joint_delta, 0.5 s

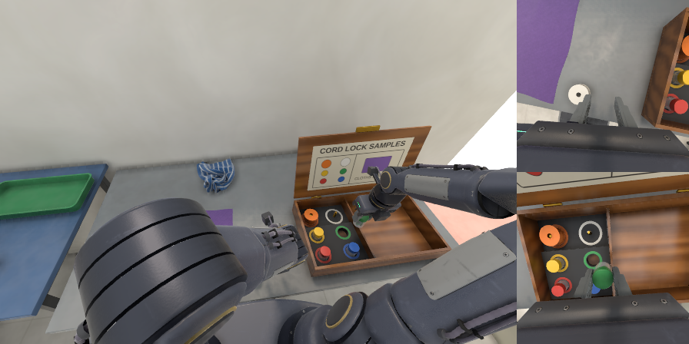R joints 49 12 20 117 -29 38 -9, 361 -399 936, 14 0 -99, -1 -100 0, 33. L joints -79 48 -22 117 -15 30 81, 280 -87 911, 26 4 -96, 13 -99 0, 42. Torso joints 528. Base. Head -8 47. Camera 50 -13 1545, 67 -9 -73, -14 -99 0

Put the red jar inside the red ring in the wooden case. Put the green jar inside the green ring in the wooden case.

R429585446540375405653494 L433543416625467347573537 B500500500 E499500
